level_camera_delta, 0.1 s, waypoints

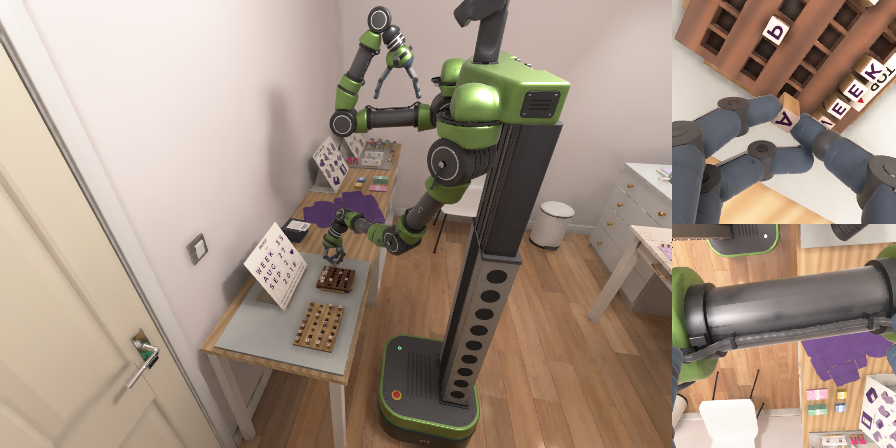R 209 244 1183, 0 100 0, -98 0 22, 126, tips 0 -75 146, 12 74 147, -12 74 147. L -39 951 1117, 5 100 -1, -96 4 -27, 0, tips 0 12 145, 12 -11 146, -12 10 129. Base. Camera 1831, -2 56 83, 100 3 0

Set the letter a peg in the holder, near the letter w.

R500500500 L500514500500500499501t500492497i500507497m500502500 B500500500
